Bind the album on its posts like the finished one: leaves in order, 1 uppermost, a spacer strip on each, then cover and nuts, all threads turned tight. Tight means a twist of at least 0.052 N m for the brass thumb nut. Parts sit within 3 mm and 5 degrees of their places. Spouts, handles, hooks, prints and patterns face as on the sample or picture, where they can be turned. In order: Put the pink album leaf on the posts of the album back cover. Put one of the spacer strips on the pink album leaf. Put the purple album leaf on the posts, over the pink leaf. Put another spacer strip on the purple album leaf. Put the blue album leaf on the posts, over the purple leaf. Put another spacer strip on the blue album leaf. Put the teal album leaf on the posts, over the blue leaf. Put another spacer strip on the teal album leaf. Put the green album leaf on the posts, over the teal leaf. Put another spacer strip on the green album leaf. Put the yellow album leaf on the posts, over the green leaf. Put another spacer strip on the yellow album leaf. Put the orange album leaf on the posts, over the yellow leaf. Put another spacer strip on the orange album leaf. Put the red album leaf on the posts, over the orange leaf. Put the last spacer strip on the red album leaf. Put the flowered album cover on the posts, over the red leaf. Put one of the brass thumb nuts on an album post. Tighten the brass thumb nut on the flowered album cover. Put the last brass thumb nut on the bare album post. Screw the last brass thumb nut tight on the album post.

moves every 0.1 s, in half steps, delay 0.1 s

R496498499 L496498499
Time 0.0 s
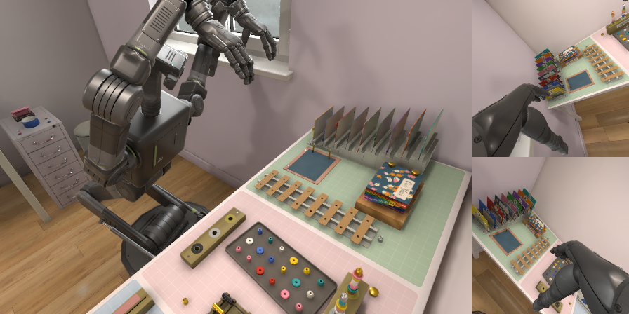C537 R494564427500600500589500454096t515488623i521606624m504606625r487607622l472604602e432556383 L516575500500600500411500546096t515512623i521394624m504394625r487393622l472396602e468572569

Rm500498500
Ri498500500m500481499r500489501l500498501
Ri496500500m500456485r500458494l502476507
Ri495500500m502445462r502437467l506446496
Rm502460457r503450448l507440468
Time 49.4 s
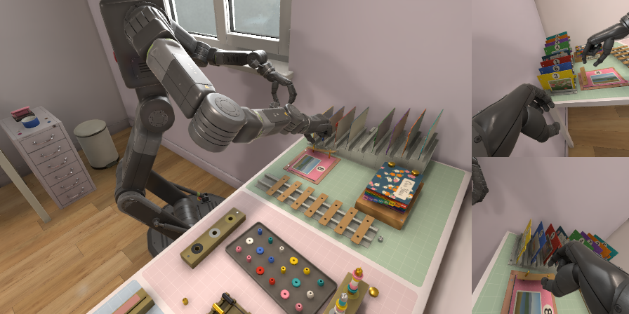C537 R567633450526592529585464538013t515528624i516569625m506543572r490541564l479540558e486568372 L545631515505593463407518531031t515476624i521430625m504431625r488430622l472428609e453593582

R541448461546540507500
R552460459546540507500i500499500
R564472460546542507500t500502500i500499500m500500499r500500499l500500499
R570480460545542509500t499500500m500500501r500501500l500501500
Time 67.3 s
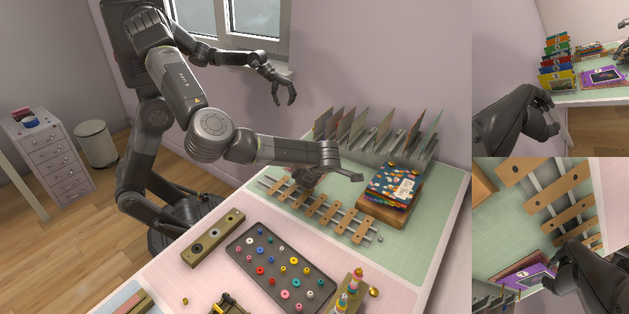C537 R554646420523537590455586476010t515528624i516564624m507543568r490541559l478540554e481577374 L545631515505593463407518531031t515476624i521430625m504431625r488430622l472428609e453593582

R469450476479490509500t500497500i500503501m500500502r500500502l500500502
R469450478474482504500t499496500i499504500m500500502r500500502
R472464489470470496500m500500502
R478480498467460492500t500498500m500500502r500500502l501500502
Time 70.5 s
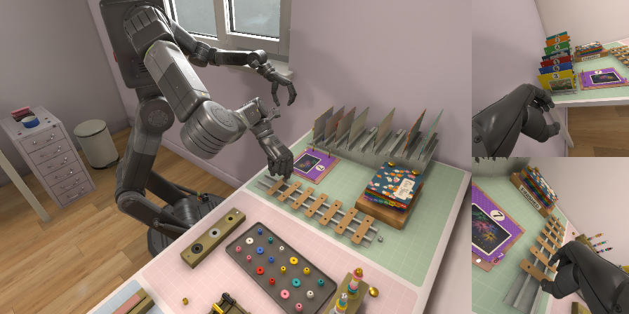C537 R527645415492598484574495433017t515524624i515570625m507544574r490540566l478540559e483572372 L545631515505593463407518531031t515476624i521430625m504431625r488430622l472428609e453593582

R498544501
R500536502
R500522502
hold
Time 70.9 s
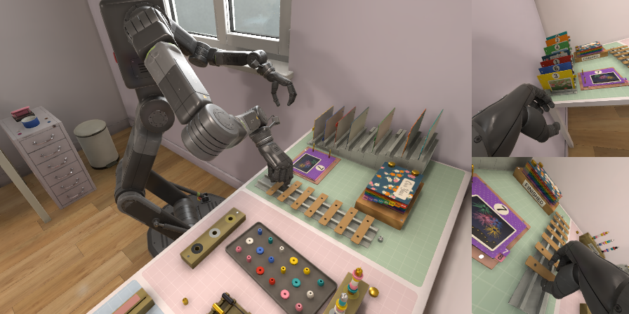C537 R527653414492598484574495433017t515524624i515570625m507544574r490540566l478540559e483575373 L545631515505593463407518531031t515476624i521430625m504431625r488430622l472428609e453593582

hold
Rt500502500i500498500
Rt500504500i500495500
hold
Rt500504500i500495500
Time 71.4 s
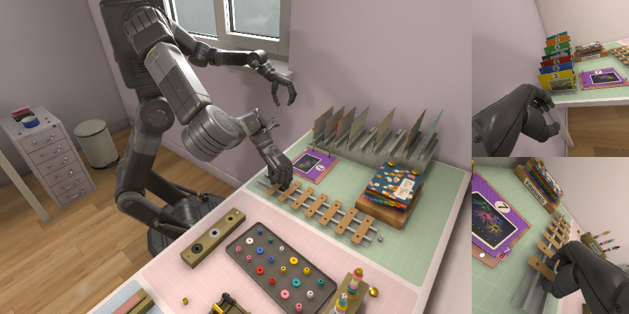C537 R527654414492598484574495433014t515526624i515568625m507544574r490540566l478540559e483576373 L545631515505593463407518531031t515476624i521430625m504431625r488430622l472428609e453593582

Rt500501500i500498500r500500499
Rr500499500
Rt500501500i500498500r500500499
Rm500500499
Rm500500498r500501498l501500499
Rt500502499i501497499
R498498501
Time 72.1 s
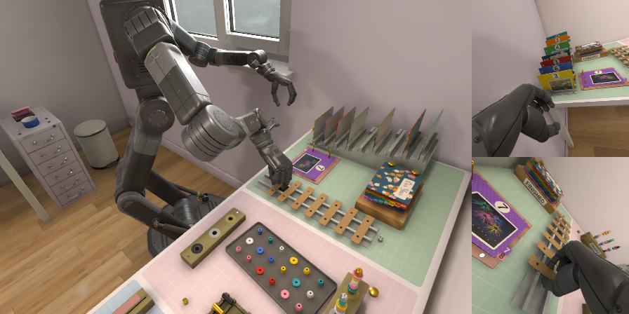C537 R528654414492598484574495433010t515529624i515564626m507544573r490540565l478540559e483576373 L545631515505593463407518531031t515476624i521430625m504431625r488430622l472428609e453593582

Rt500502500l500500499
Ri500498500
hold
R500486502
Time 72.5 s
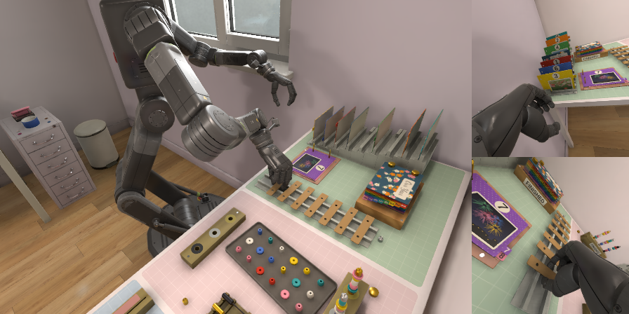C537 R527654414492598484574495433010t515528624i516563625m507544572r490541564l479540558e483576373 L545631515505593463407518531031t515476624i521430625m504431625r488430622l472428609e453593582

R500464502
R503444505500496500500
R506436508498490500500i500499499
R516446517499480498500
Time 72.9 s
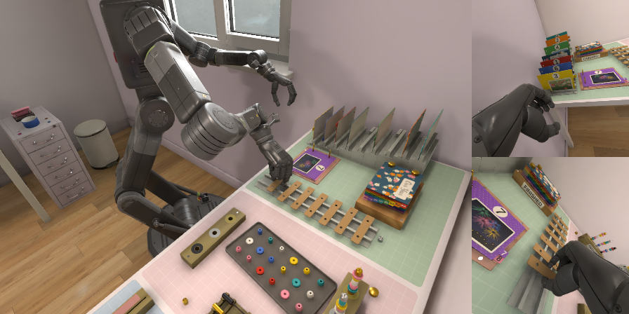C537 R528649415493598484575495434010t515529625i515563626m507544572r490541564l479540558e483573372 L545631515505593463407518531031t515476624i521430625m504431625r488430622l472428609e453593582

R525468525499470496500l500500501
R534486536501458494500i500498500
R541492541501448494500
R548492545500442492500l501500500
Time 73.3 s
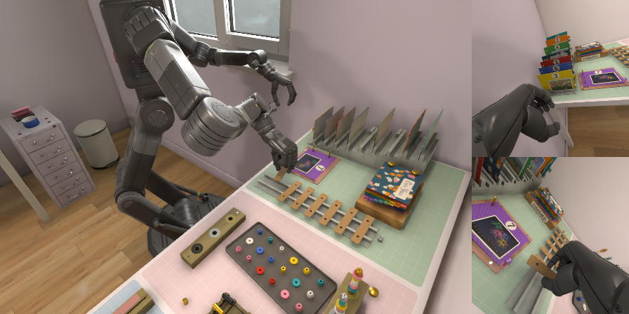C537 R533641419498598483586493450010t515529625i515564625m507544572r490541564l478540558e484570371 L545631515505593463407518531031t515476624i521430625m504431625r488430622l472428609e453593582

R550492546500440492500
R552494546500438492500e509480496
R552494546502438492500
R552492548502438492500
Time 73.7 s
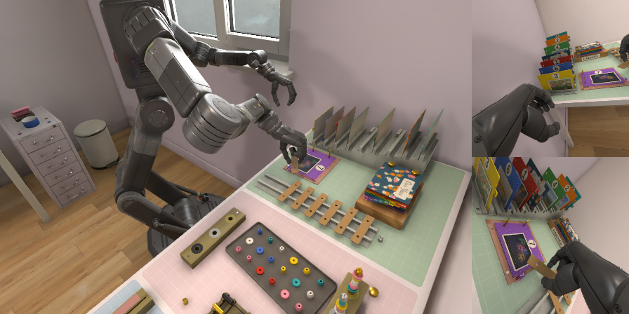C537 R544640428510598484599488489009t515529625i515564626m507544572r490541564l479540558e485567370 L545631515505593463407518531031t515476624i521430625m504431625r488430622l472428609e453593582

R554492549502438492500
R552494546502438492500
R553494544502440490500
R549494541502444490500t500501500r500500501
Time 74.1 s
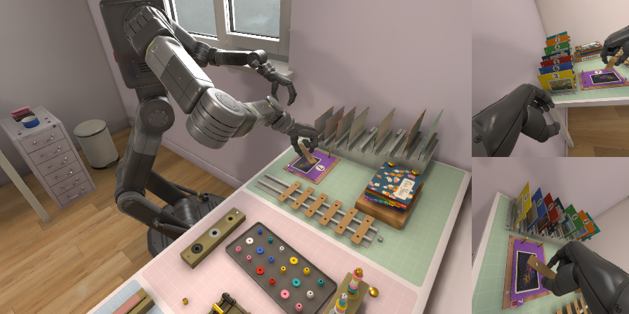C537 R555640438520598491594484531009t515529625i515564626m507544572r490541564l479540558e487565371 L545631515505593463407518531031t515476624i521430625m504431625r488430622l472428609e453593582

R545494540501450494500
R543500540501456494500
R544506544501464494500i500499500m500500501
R541512543501474496500
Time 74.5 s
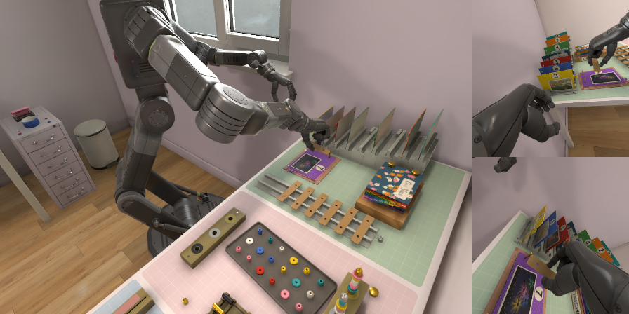C537 R565639447526596501576479562010t515528625i515563626m507544572r490541565l479540558e492564374 L545631515505593463407518531031t515476624i521430625m504431625r488430622l472428609e453593582

R537512540500482498500
R524508529500490498500
R511504515
hold
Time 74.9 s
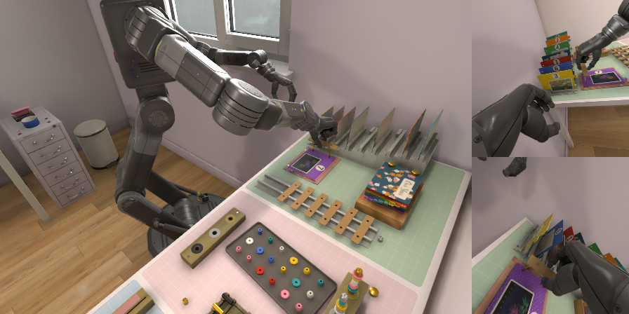C537 R573642455528596505566477572010t515528625i515564626m507543573r490541565l479540558e500565381 L545631515505593463407518531031t515476624i521430625m504431625r488430622l472428609e453593582

hold
hold
hold
hold
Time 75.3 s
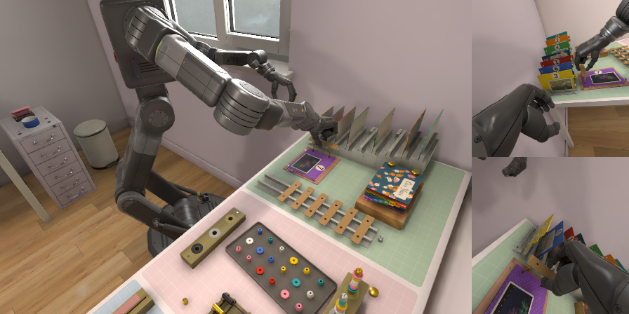C537 R573642455528596505565477572010t515528625i515564626m507543573r490541565l479540558e500565381 L545631515505593463407518531031t515476624i521430625m504431625r488430622l472428609e453593582

hold
R496508501498500501500
R495520503497502503500
R495522503
R498516501
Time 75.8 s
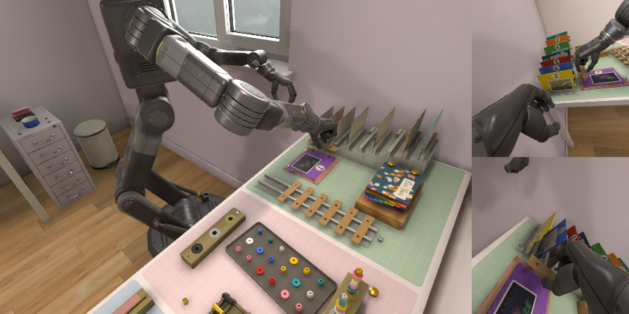C537 R573645455527596504566479572010t515528625i515564626m507543573r490541565l479540558e500566382 L545631515505593463407518531031t515476624i521430625m504431625r488430622l472428609e453593582

R498512501
R498512501
R498514501
R498514501
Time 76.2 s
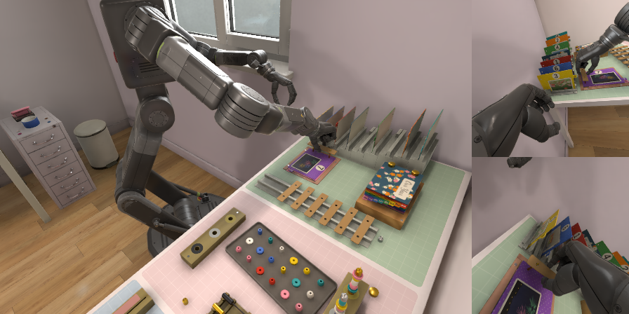C537 R573648455526596504567479572010t515528625i515564626m507543573r490541565l479540558e500568383 L545631515505593463407518531031t515476624i521430625m504431625r488430622l472428609e453593582

R498516501
R498516501
R498510501t500501500i500499500
Rt500499500i500501500
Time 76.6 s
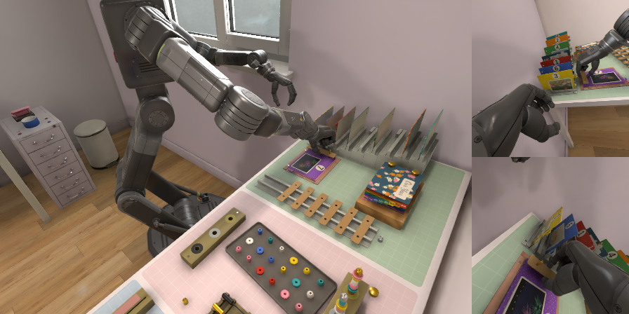C537 R572652455526596504566479572010t515528625i515564626m507543573r490541565l479540558e500571385 L545631515505593463407518531031t515476624i521430625m504431625r488430622l472428609e453593582

Rt500498500i500502500
Rt500497500i500502500
Rt500496500i500504500
Ri500505500m500500501r500500501l500500501
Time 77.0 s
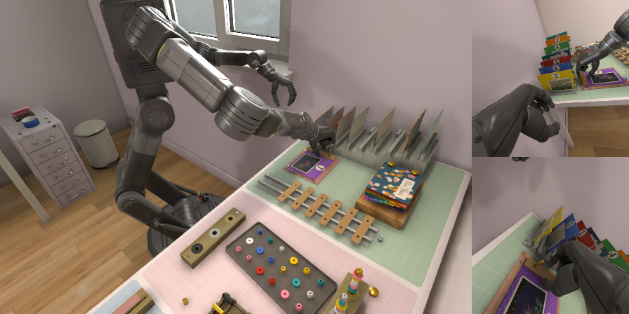C537 R573652455527596504566479572013t515526625i515566626m507544573r490541565l479540558e500571385 L545631515505593463407518531031t515476624i521430625m504431625r488430622l472428609e453593582

hold
R498498501
hold
Ri500500499
hold
Rm499500500
hold
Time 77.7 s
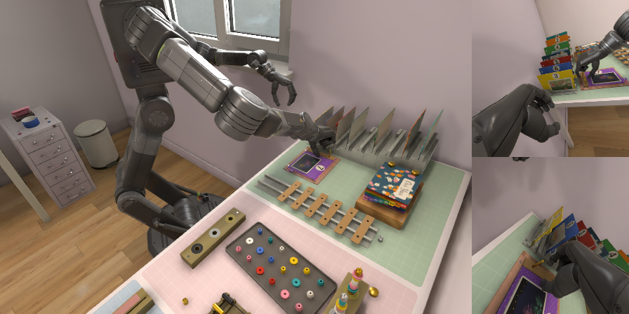C537 R573652455527596504567479572018t515524625i516570625m506544574r490541566l479540559e500571385 L545631515505593463407518531031t515476624i521430625m504431625r488430622l472428609e453593582

hold
R498478501t500506499i499497500
R496460499502502500500e503472486
R495454497510510502500t500505500i500497501
R491466494518516502500i500496500
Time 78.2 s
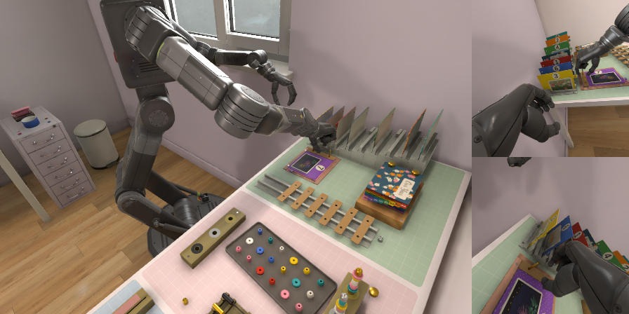C537 R572648455526596504567478571012t515528624i515568625m506543574r490541566l479540559e500569384 L545631515505593463407518531031t515476624i521430625m504431625r488430622l472428609e453593582

R486470490526524504500t500501500i500498500
R485468486532528506500i500497500
R482462483540534506500
R482460483544538507500t500499500
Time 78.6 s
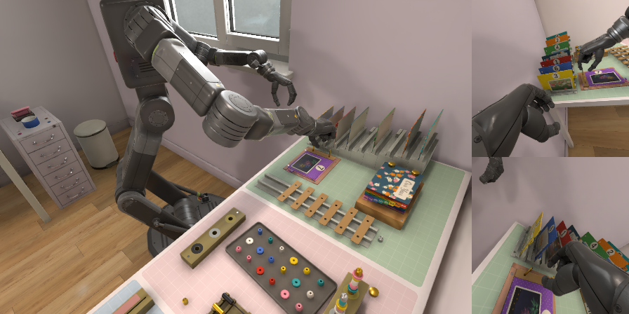C537 R570641453525595518579469553009t515530624i515565626m506543574r490541566l479540559e493570378 L545631515505593463407518531031t515476624i521430625m504431625r488430622l472428609e453593582

R481462485544540507500
R484464490544542507500
R487470495546542507500
R494476500546542507500
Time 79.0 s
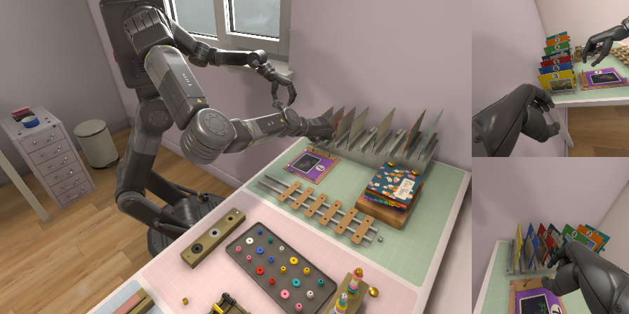C537 R567634451528588540591463518009t515529624i515564626m506543574r490541566l479540559e480578374 L545631515505593463407518531031t515476624i521430625m504431625r488430622l472428609e453593582

R500484508544540507500e447568530
R504488516544542507500e449576545
R506492518546542507500e450580559
R505494520546542507500e448582574
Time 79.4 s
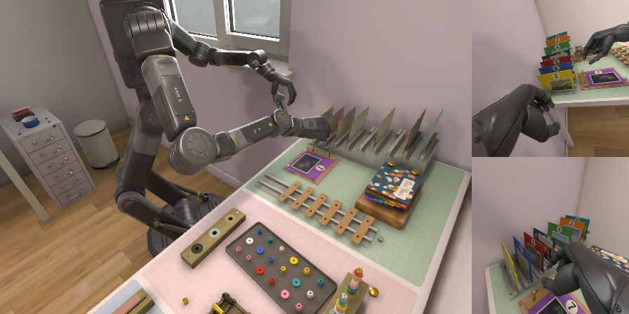C537 R568631453537574556593469480009t515529624i515564626m506543574r490541566l479540559e469591379 L545631515505593463407518531031t515476624i521430625m504431625r488430622l472428609e453593582

R507494520544542507500e452578585
R507492522544540507500e455572594
R505494522542540506500e458564599
R505494522540536506500e465552598
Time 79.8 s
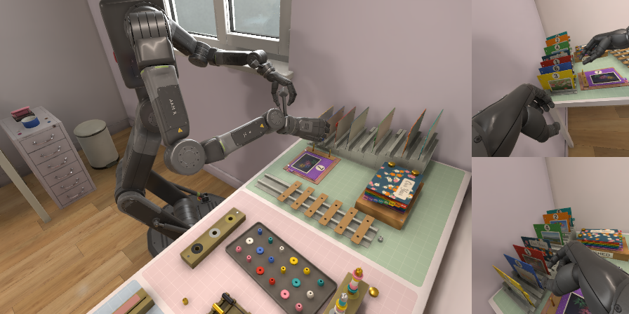C537 R570629457550558564584486447009t515529624i515564626m506543574r490541566l479540559e460606394 L545631515505593463407518531031t515476624i521430625m504431625r488430622l472428609e453593582

R505494520534532505500e473538588
R504496516528526503500
R503496511520520503500
R502496509514514502500
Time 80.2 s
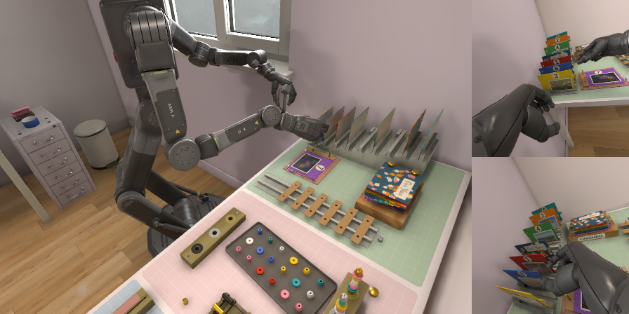C537 R571628461562545564571503429009t515529624i515564626m506543574r490541566l479540559e454615412 L545631515505593463407518531031t515476624i521430625m504431625r488430622l472428609e453593582

R500496506508508502500
hold
hold
hold
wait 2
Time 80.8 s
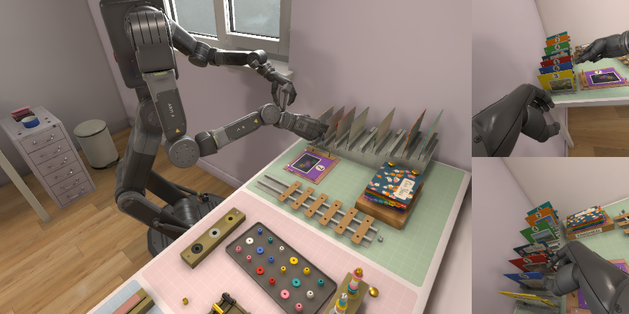C537 R572628461565543563567507426009t515529624i515564626m506543574r490541566l479540559e452616418 L545631515505593463407518531031t515476624i521430625m504431625r488430622l472428609e453593582

hold
R508504508
R518510519500500498500
R524514527e527500517
R524514527e533498508
R523514522e532496506
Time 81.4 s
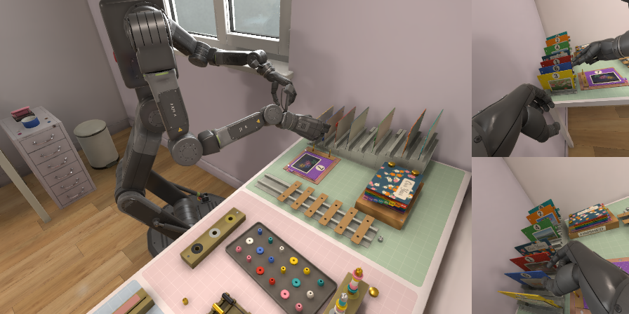C537 R575630465565542563567507426009t515529624i515564626m506543574r490541566l479540559e455616421 L545631515505593463407518531031t515476624i521430625m504431625r488430622l472428609e453593582

R520510519e527498507
R511504513e517498504
hold
hold
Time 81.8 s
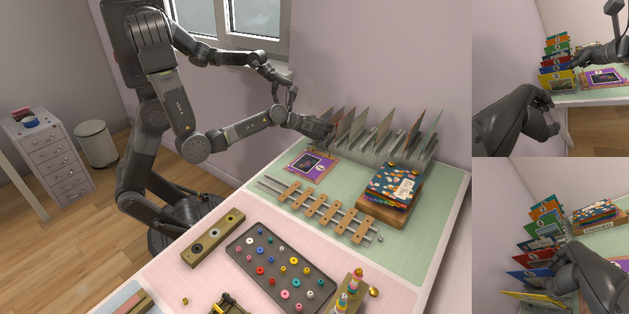C537 R579633468565542563567507426009t515529624i515564626m506543574r490541566l479540559e461616422 L545631515505593463407518531031t515476624i521430625m504431625r488430622l472428609e453593582

Rt500502500i500496500
Rt500505500i501494500
Ri501493500
Rt500504500i501493500
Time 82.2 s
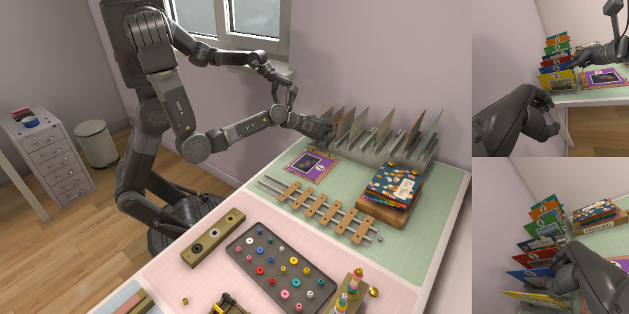C537 R579632469565542563567507426004t515532624i516560626m506544574r490541566l479540559e461616422 L545631515505593463407518531031t515476624i521430625m504431625r488430622l472428609e453593582

Rt500504500i500494500
Rt500504500i501494499
Rt500504500
Rt500504500i500497499
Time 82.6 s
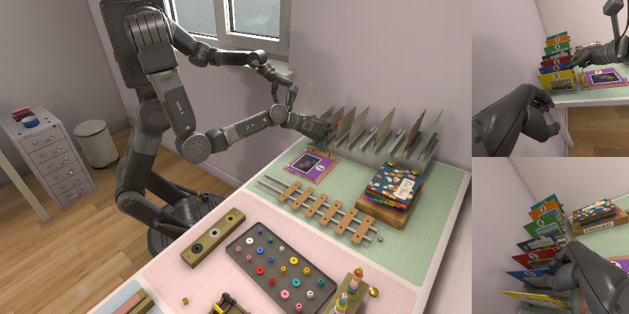C537 R579632469565542563567507426000t515537624i517552626m506544574r490541566l479540559e461616422 L545631515505593463407518531031t515476624i521430625m504431625r488430622l472428609e453593582

Rt500501500
Rt500505498i500494498m500500499r500500499
Rt501509496i502489496m501500497r500500497l500500497
Rt501511496i502489496
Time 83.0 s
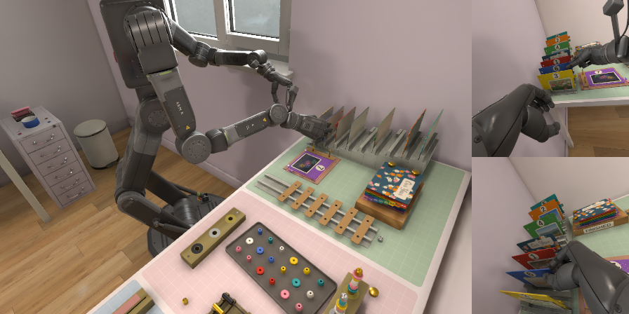C537 R579632469565542563567507426000t515538624i517551625m506544573r490541565l479540559e461616422 L545631515505593463407518531031t515476624i521430625m504431625r488430622l472428609e453593582

Ri502489496m500500497r500500497
Rm500500497r500500497l501501498
Rm500500497l501501498
Rm500500497r500500497l501501498
Rm500500497l500500498
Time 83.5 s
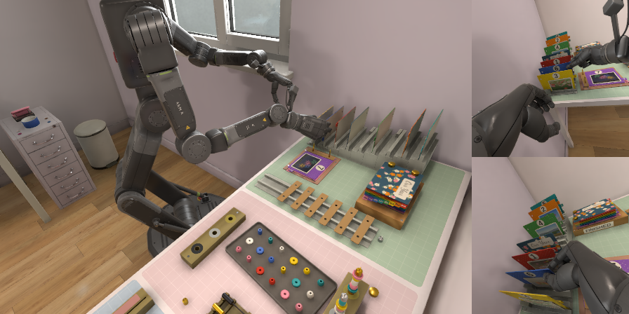C537 R579632469565542563567507426000t515538624i517550625m506544568r490541560l479541555e461616422 L545631515505593463407518531031t515476624i521430625m504431625r488430622l472428609e453593582

Rm500500497r500501497l500500498
R498486501
R498464501m500501497l500501498
R497444497r499501498
